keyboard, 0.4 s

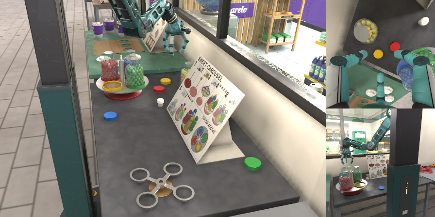R 59 499 1507, -1 100 -1, -96 -1 -27, 74, tips 0 -45 152, 39 23 152, -39 23 152. Base. Camera 706, 0 49 87, 100 -1 0

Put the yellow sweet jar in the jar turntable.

> d70 f29 s3
